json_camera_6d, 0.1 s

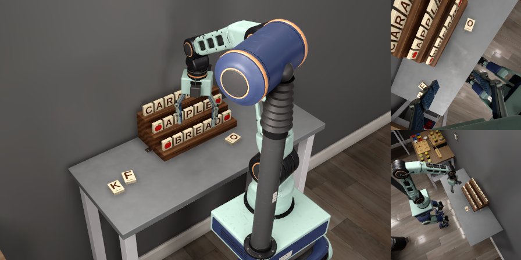R 4 -32 1687, -1 78 62, 99 9 -10, 100. Base. Camera 1245, 0 -78 -62
{"arm": {"position": [0.004, -0.032, 1.687], "rotation": [0.131, -0.613, 0.779, 0.991, 0.090, -0.096], "gripper": 0.100}, "base": [0.000, 0.000, 0.000]}

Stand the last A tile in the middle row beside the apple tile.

{"done": true}
